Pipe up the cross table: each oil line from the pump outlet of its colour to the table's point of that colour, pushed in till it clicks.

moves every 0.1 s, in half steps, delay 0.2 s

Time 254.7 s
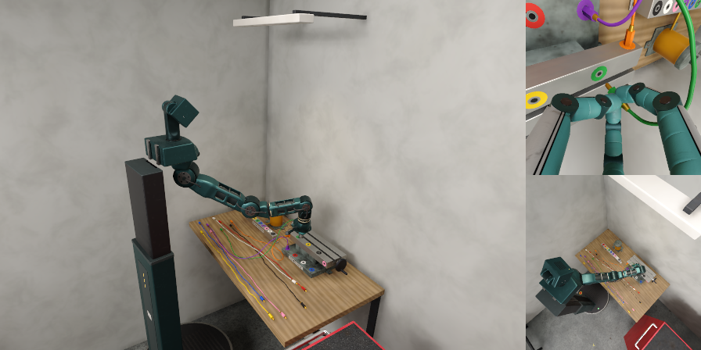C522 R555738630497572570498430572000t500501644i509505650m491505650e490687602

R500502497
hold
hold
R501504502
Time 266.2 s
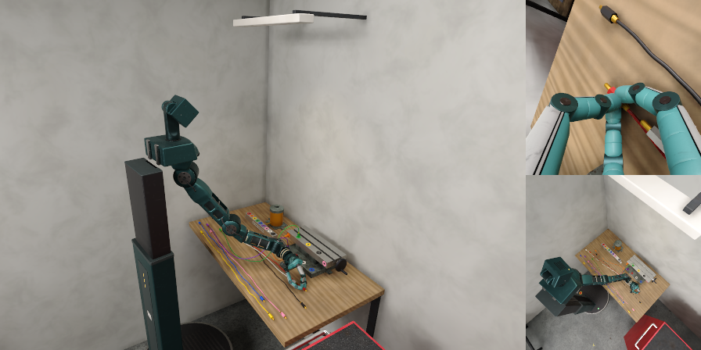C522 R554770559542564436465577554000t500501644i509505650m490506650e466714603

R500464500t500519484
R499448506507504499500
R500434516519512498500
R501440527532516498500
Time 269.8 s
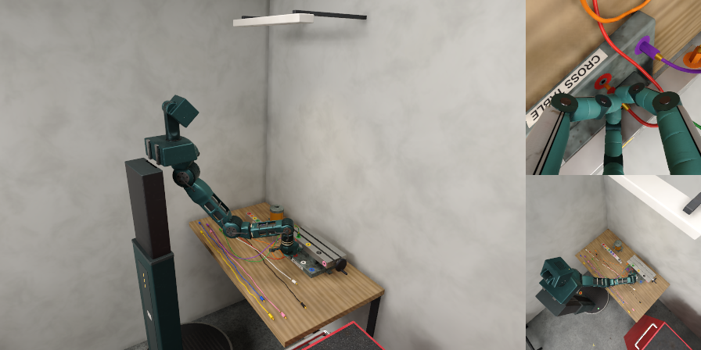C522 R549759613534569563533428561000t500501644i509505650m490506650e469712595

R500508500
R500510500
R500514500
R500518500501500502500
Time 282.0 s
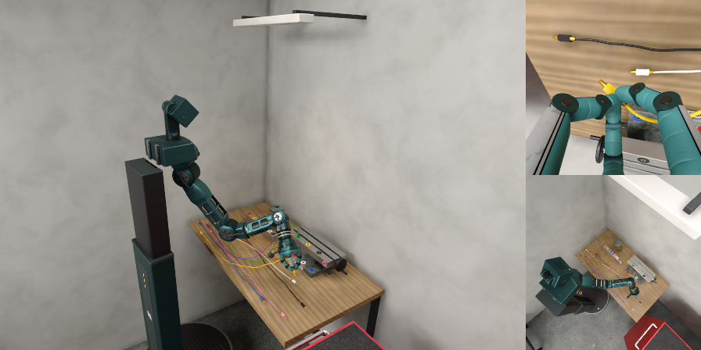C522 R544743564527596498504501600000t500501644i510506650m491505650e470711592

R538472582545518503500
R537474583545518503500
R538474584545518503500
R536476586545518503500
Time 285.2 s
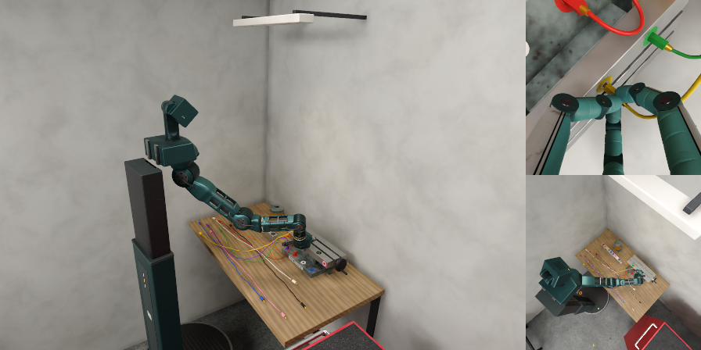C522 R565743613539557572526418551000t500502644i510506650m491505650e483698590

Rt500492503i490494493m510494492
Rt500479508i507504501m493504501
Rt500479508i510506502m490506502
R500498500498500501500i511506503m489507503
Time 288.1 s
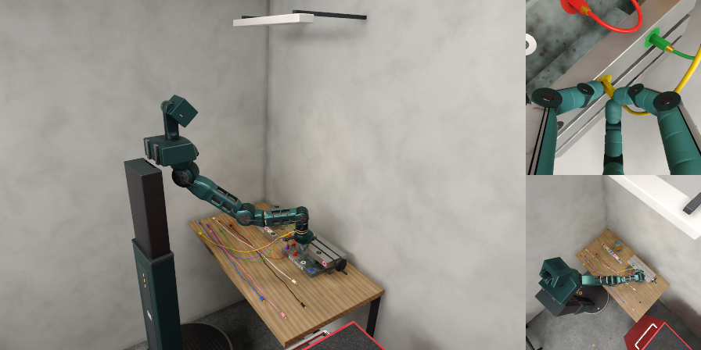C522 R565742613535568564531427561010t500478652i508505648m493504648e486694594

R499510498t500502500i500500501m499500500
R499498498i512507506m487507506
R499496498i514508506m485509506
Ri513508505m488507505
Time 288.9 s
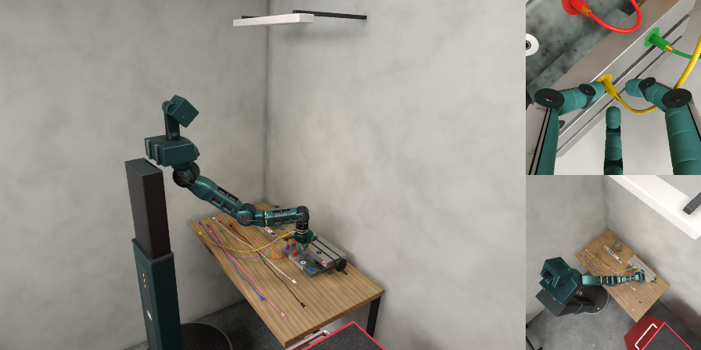C522 R565741613534569564533428561027t500480653i520511654m481511653e486694594

R476450456487494500500
R470458455475488497500i499499500
R471482467465482494500
R478506482458480495500
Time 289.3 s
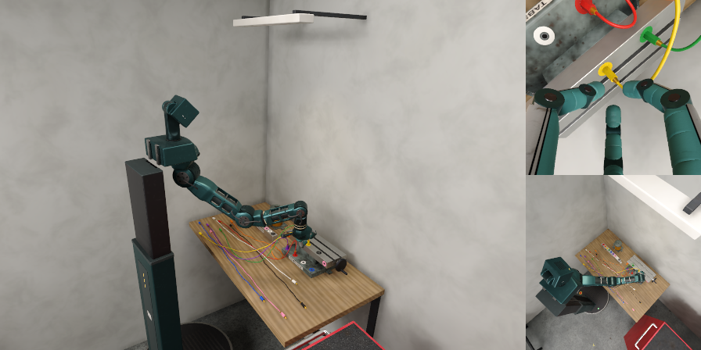C522 R560732604532575558529434569024t500480653i518510653m482510653e484696592

R483520491456478496500
R484524495456478496500
R481526495455480497500
R478526494454480496500
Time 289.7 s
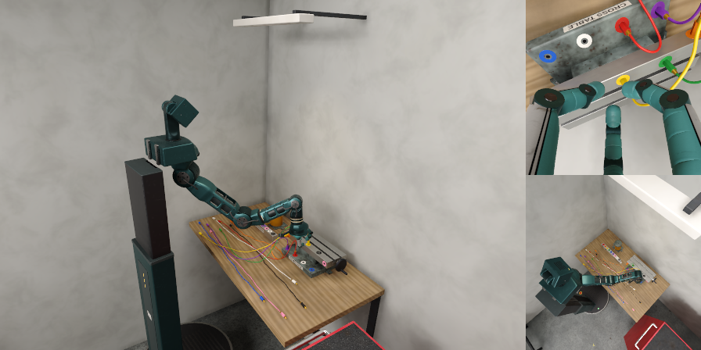C522 R556735601528589537514458590023t500480653i517510653m482510653e481701598

R476526496456480496500
R476526496456480496500
R477524493455480497500
R474522490455480497500
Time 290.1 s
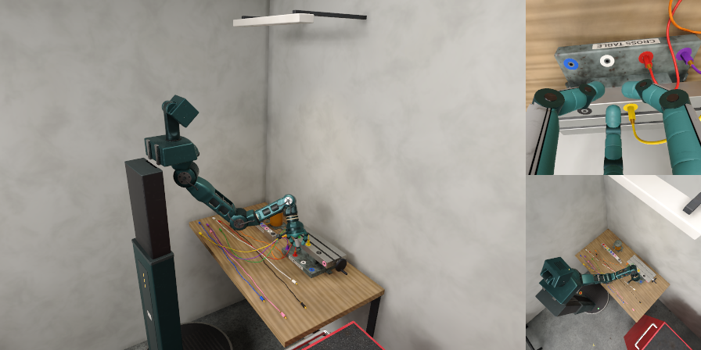C522 R551741599527596510499489599023t500480653i517510653m482510653e474708605

R473518488456480496500
R470518488456480496500
R470516485455480497500
R471516482455480497500
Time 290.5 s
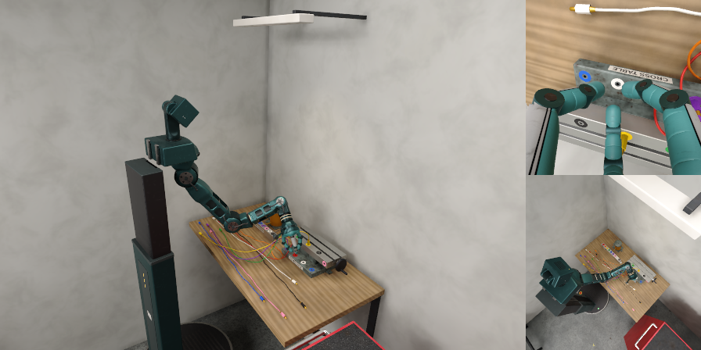C522 R545745596530594483485522596023t500480653i517510653m482510653e464715610

R470518481455480497500
R470518478456480496500
R469520476455480497500
R470524475456480499500
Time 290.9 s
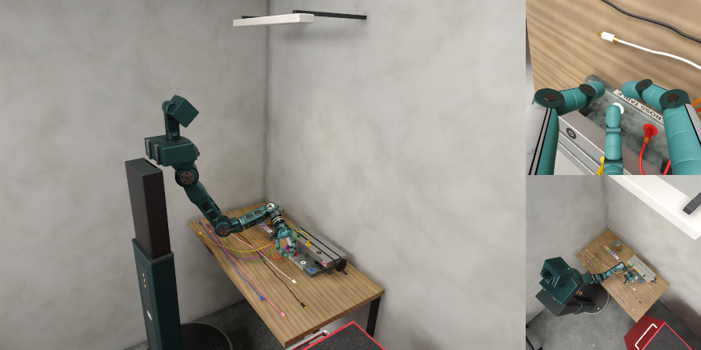C522 R539748591536583458472553580023t500480653i517510653m482510653e451722611

R474538470458480498500
R480550465462480500500
R492552471476488501500
R504546479490496500500
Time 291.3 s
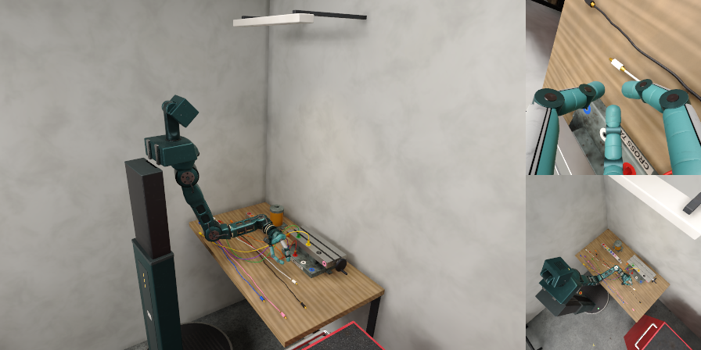C522 R534755584544567440462574555023t500480653i517510653m482510653e439727608

R507526489499498498500
R505510496
hold
hold
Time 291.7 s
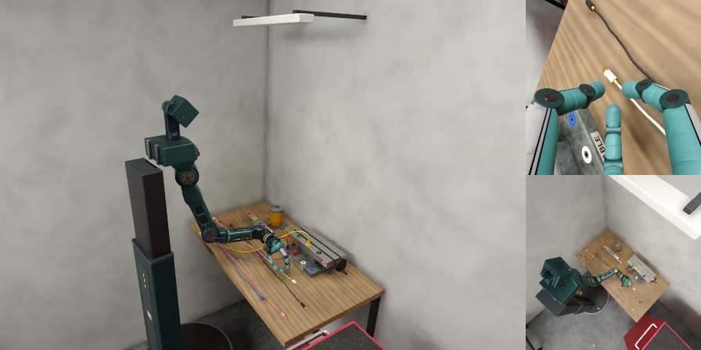C522 R535761581546564439461577551023t500480653i517510653m482510653e438727607

R512504486
R526510472
R533514464
R533518467
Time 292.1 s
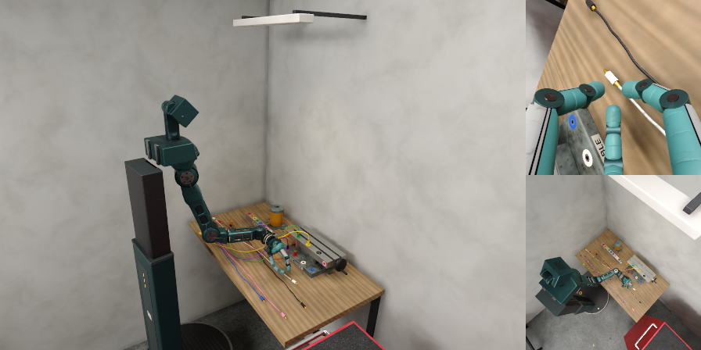C522 R537762578546564439461577551023t500480653i517510653m482510653e441727607

R525526470
R520530477
R510526487
R505516496
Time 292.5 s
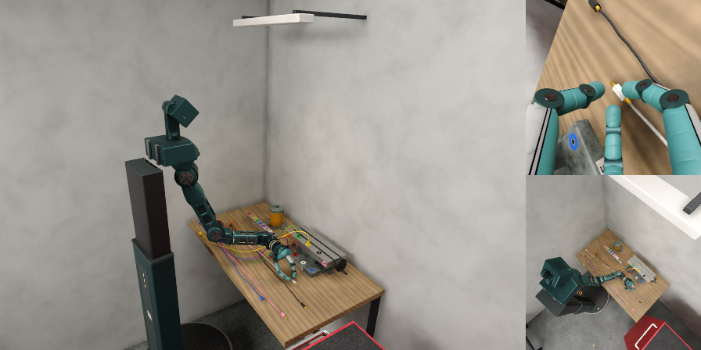C522 R543767572546564439461576551023t500480653i517510653m482510653e447724606

R502510499
R500504500
hold
R500504500
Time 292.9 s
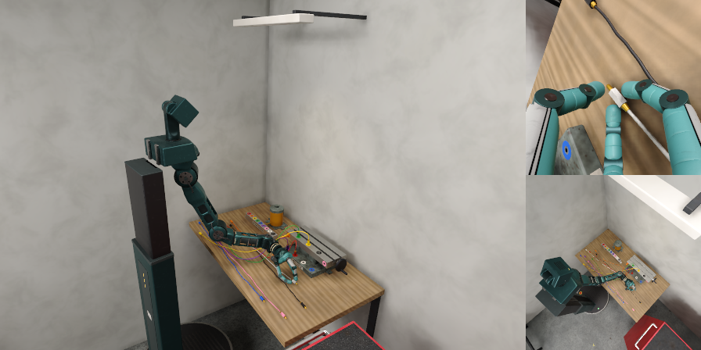C522 R544770571546564439461577551022t500480653i517510653m483510652e449724606

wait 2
R500506500t500505500i496498500m504498500
hold
R500508500t500505500i496498500m504498500
Rt500505500i496498500m504498500
Rt500501500i499500500m501500500
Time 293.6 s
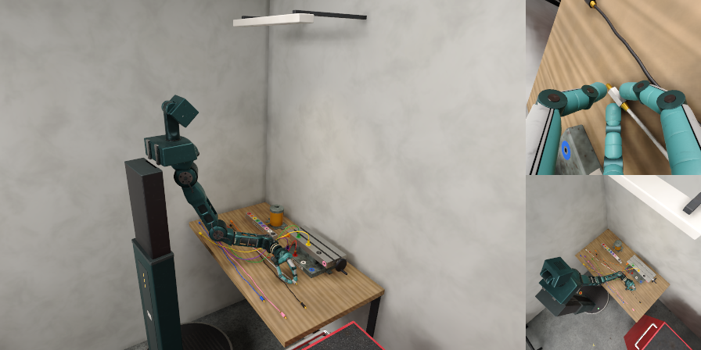C522 R544770571546564439461577551014t500484653i513508652m486508652e449724606

Rt500509495i487493493m512493493
Rt500521486i472484478m527484479
Rt500531476i461477460m539478461
R500502500t500525479i460477456m540477457
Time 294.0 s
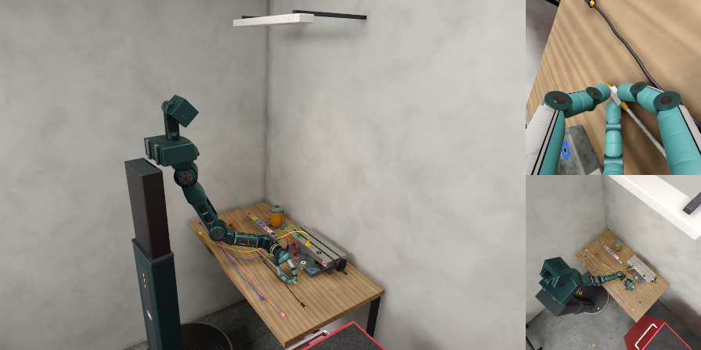C522 R544770571546564439461577551006t500492650i511506652m489507651e449724606

Rt500521482m539478458
Rt500519484
Ri461477458
Rm539478459
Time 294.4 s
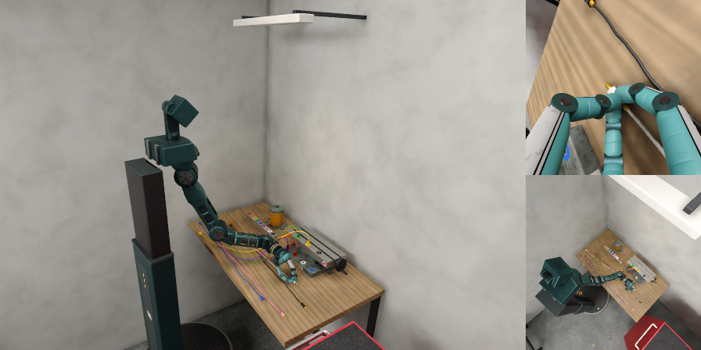C522 R544770571546564439461577551000t500501644i509505650m490506650e449724606

R497498500
R497488500
R500464500500502500500
R503442500503504500500
R508436504517510499500
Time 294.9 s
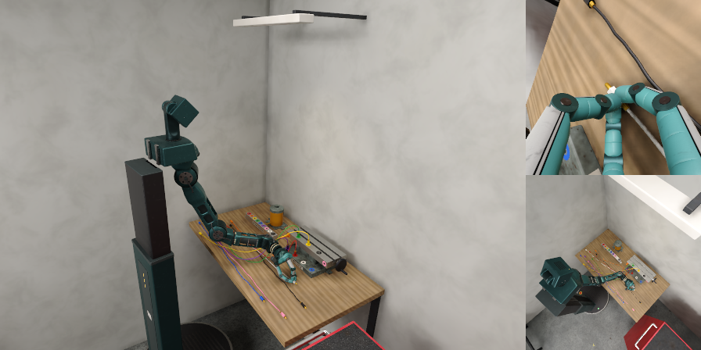C522 R544768571546565439461576551000t500501644i509505650m490506650e448724606

R515442509533516500500
R518456514540520502500
R518472516541522501500
R516480518542522502500
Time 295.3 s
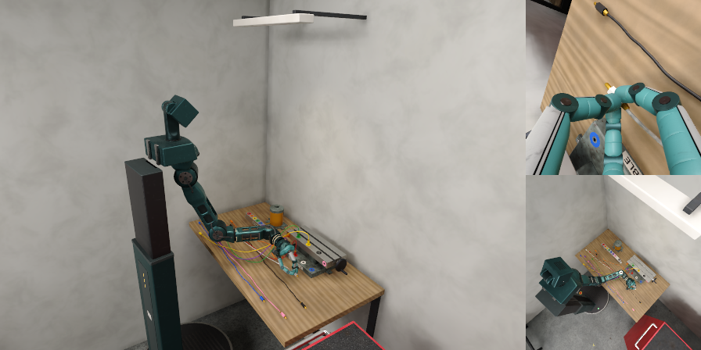C522 R546756572541574446466567566000t500501644i509505650m490506650e452722606

R515482516542522502500
R512484516542520502500
R511488514542520502500
R512488516542522502500
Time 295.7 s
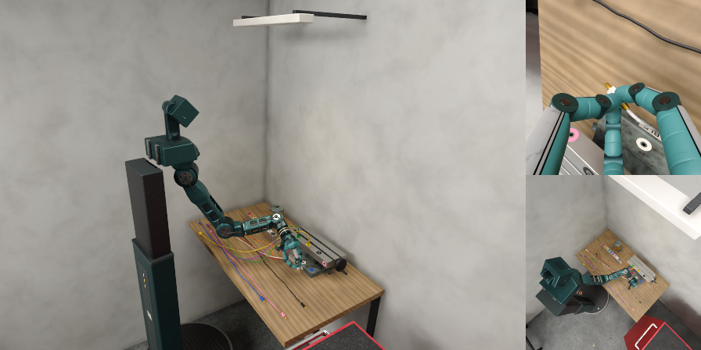C522 R549752577533588466478542588000t500501644i509505650m490506650e462717605

R512488516542522502500
R512490516542520502500
R510490515544520504500
R510490515542520505500
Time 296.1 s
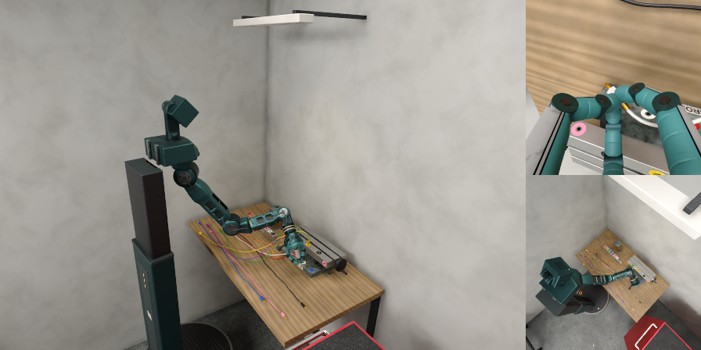C522 R551750581528596490492512599000t500501644i509505650m490506650e470711601

R508490514541520504500
R508492517542520502500
R506492518544520504500
R508494517544520504500
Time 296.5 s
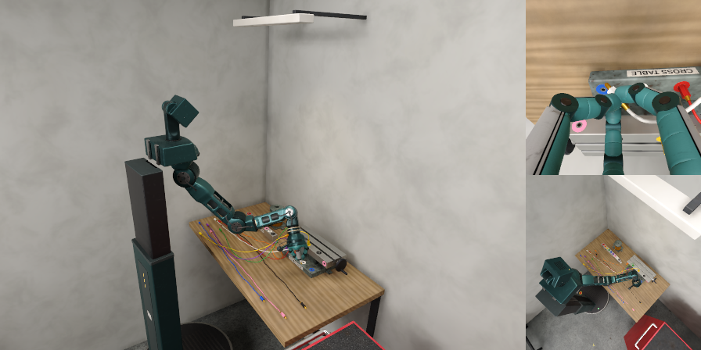C522 R553748585526595516507481598000t500501644i509505650m490506650e476706596

R508496517542520502500
R508500519542520502500
R507506522542520505500
R508522527542518505500
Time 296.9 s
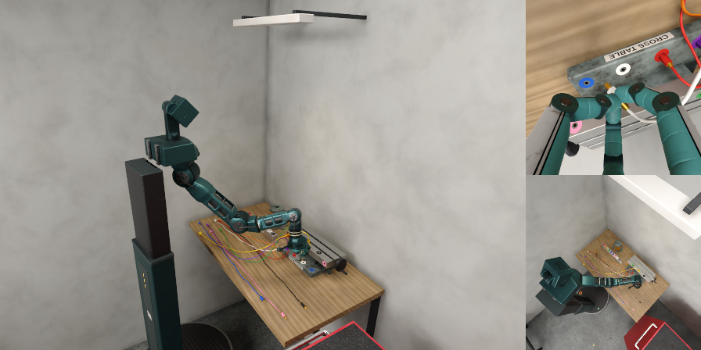C522 R555747590528586542522452585000t500501644i509505650m490506650e479702590

R511540530538516503500
R510548525524510502500
R508542517
R505526509500502500500
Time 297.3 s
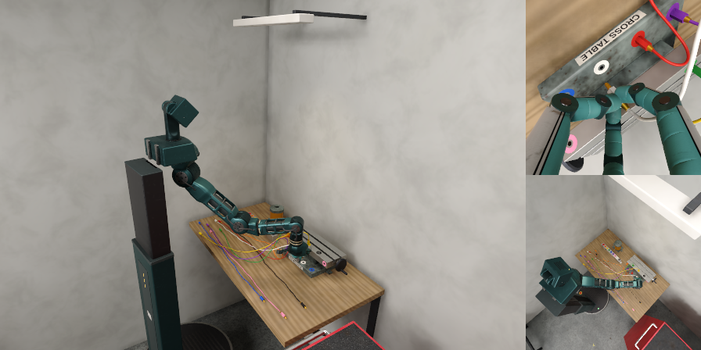C522 R557753596532573561533431565000t500501644i509505650m490506650e480700586

hold
hold
hold
R500504503498500501500
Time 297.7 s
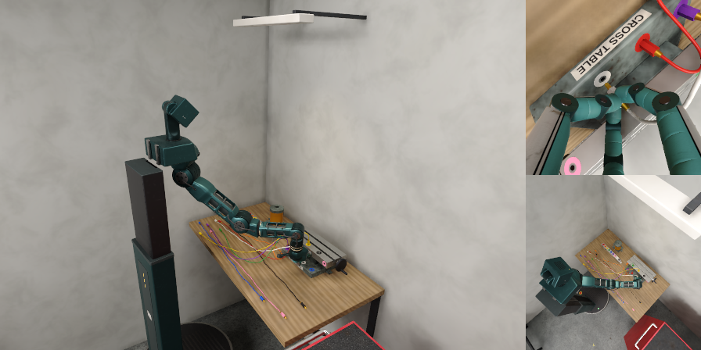C522 R558757598533572561534430563000t500501644i509505650m490506650e480700587

R502510506
R502510503498500501500
R501508502
R500508500
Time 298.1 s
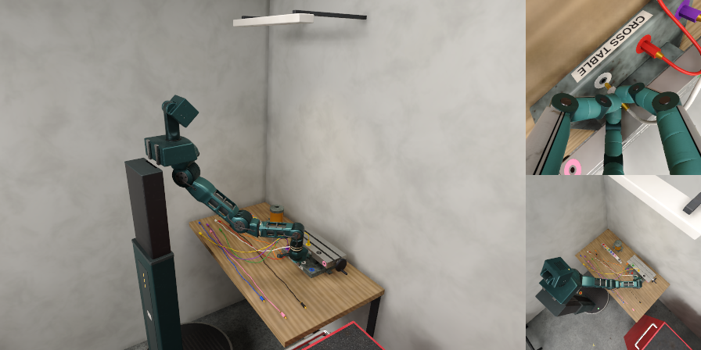C522 R558759598532573561535431564000t500501644i509505650m490506650e481699587

R500508500
R500508500
R500510500
R499514498
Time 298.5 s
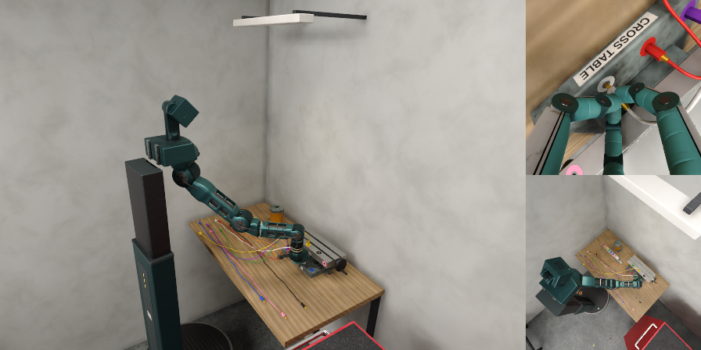C522 R558760598532573561535431564000t500501644i509505650m490506650e481699587

R499516498
hold
R498512501498500501500
R498510501
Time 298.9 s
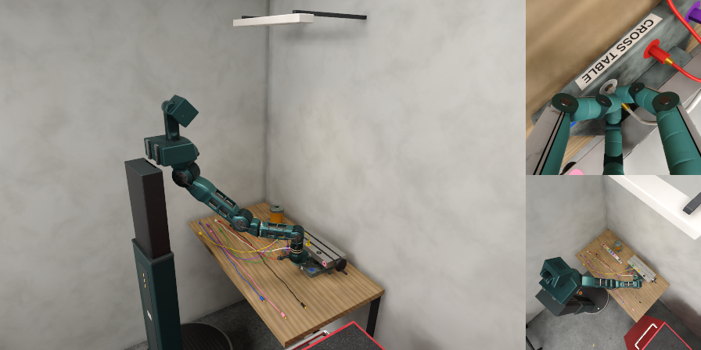C522 R558762598533572561534431564000t500501644i509505650m490506650e482698587

hold
Rt500514488i468481470m532482471
R500506500t500505496i487493492m513493492
R500502500t500499500i500500501m500500501
Rt500499500i501501500m499501500
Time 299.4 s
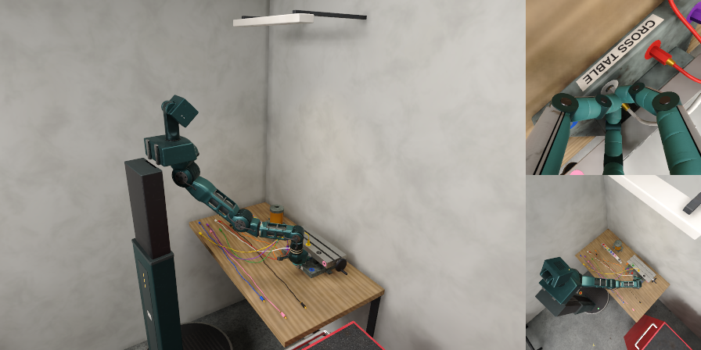C522 R558762598533573561534431564000t500501644i509505650m490506650e482698587

Rt500499500i501501500m498501500
R500500503t500498499i501501499m498501499
R500498503t500493502i505503500m496503500
R501490502t500487505i507504501m494504501
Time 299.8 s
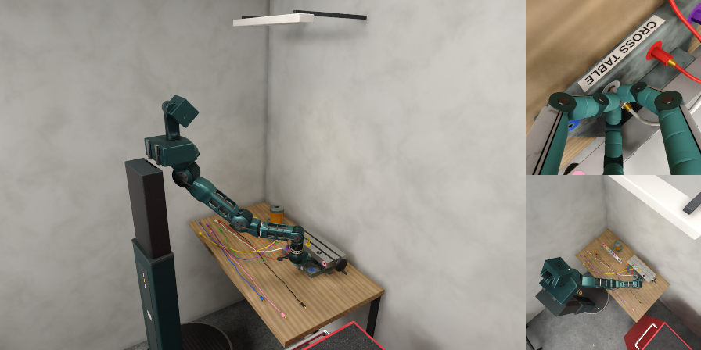C522 R558762598532573560535432564003t500498645i512507651m488507651e481699587

R500484500t500486506m493504502
R500482500t500489505m496502502
R500486500t500493503m499501501
R500490500t500496502
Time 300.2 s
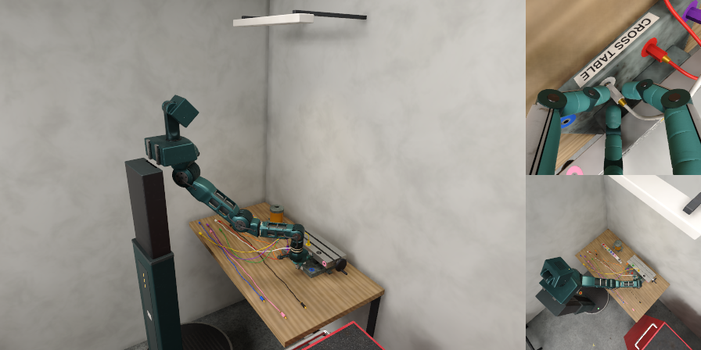C522 R558760598532573560535432564022t500484650i518510652m481511652e481699588

Rt500497501
hold
hold
Ri483490495m517490494
Ri478487487m522487487
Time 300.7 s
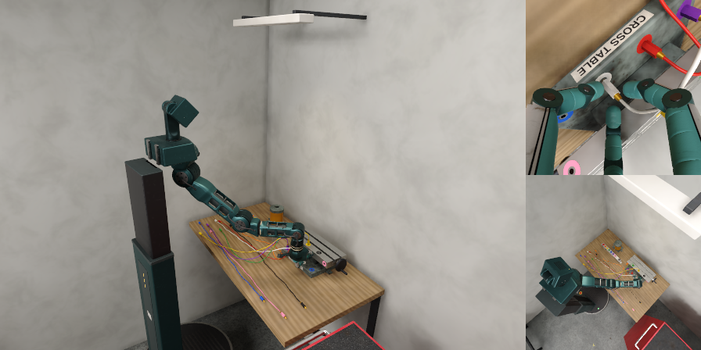C522 R558758598532573560535432564026t500479652i518511652m481511652e481699588

Ri478488486m522488486
Ri480488483m520488483
hold
hold
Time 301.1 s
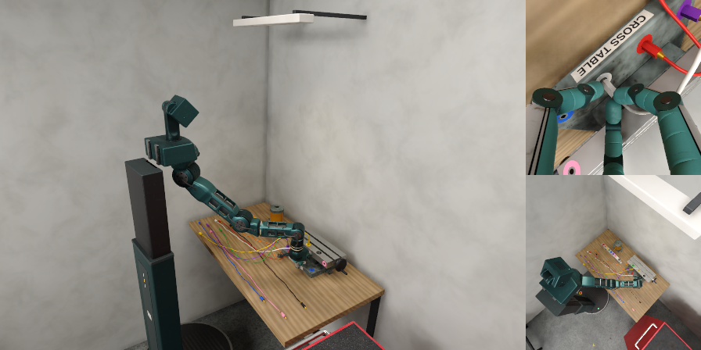C522 R558758598532573560535432564010t500479652i508505648m492505648e481699588

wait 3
R500506500
R499512498
R497518500
R497522500
R497526500
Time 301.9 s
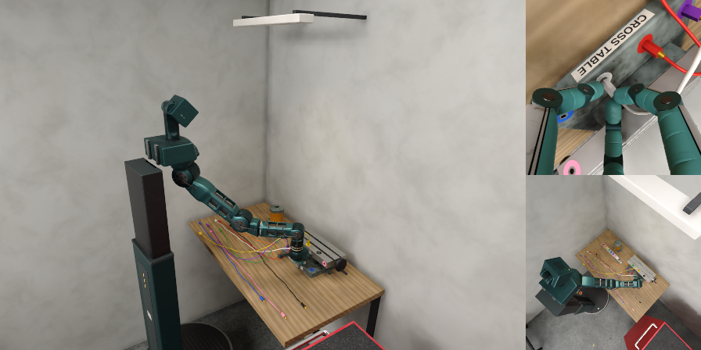C522 R558759598533572561534431564009t500479652i508504648m492504648e481699587

R499528498
hold
hold
R496512498t500501500i501501501m499501501
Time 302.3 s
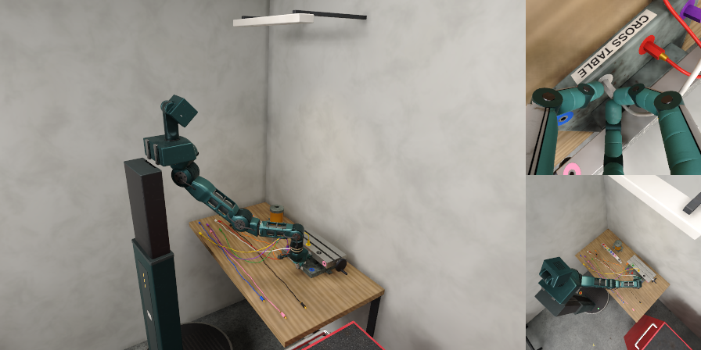C522 R558760598533572561533430564009t500479652i508505647m492504648e482698587

R496500498i512507506m487507506
R499498498i514508507m485508507
Rt500501500i511506505m488507505
Ri502501500m498501500
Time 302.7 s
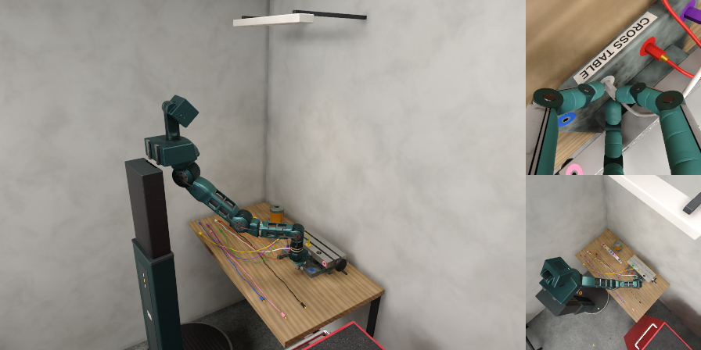C522 R558760598532573560535432564022t500480652i516509652m483510653e481699587

R494492499i498499499m503498499
R492476486
R485456468497498500500m502499499
R479440450489494499500
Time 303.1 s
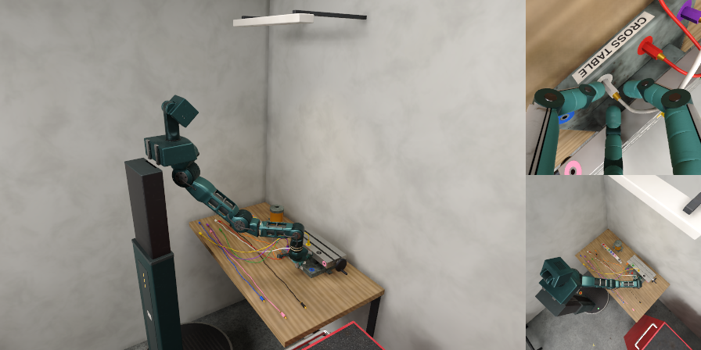C522 R557757597532573560535432564024t500480652i518511653m482510653e480700587

R474436441479490499500
R478456446467486500500i499500500
R484480454460484501500
R489494460457482500500
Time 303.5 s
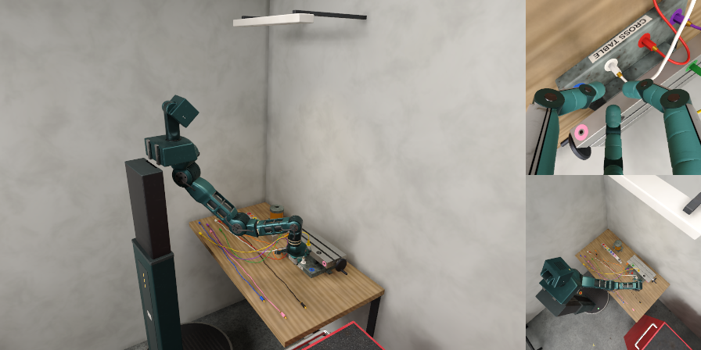C522 R553746585529581551530442576023t500480652i518510653m483510652e478702585

R492500463456482499500
R493502465456480499500
R491504466456480499500
R490504467456482499500
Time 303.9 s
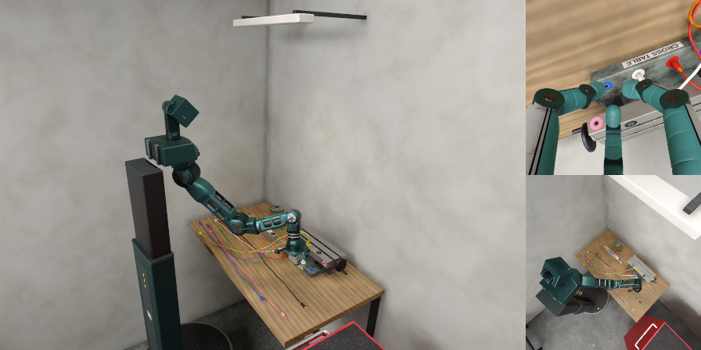C522 R550745576524593526518469593023t500480652i517510653m483510652e477704589

R490506467456482499500
R491506469456482499500
R491508469456482499500
R491506469456482499500
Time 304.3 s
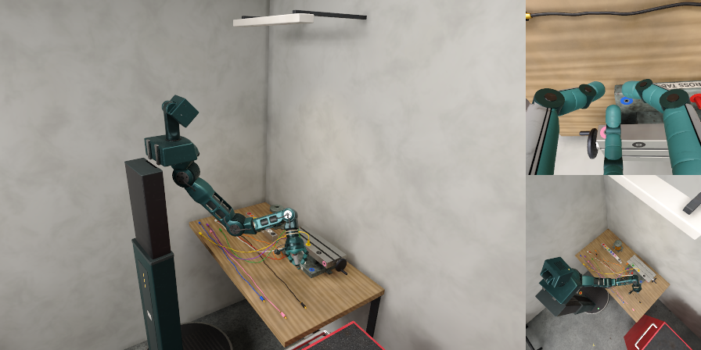C522 R548747568523597498504501600023t500480652i517510653m483510652e472709594

R488506469457482500500
R488508469457482500500
R488510469457482500500
R488512469456482502500
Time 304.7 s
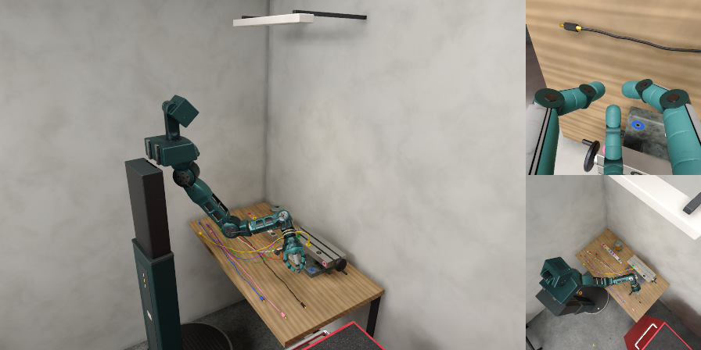C522 R546748561525592471491532594023t500480652i517510653m483510652e466715598

R489512466456480502500
R487516464457480500500
R487518464457480500500
R491532459458482502500
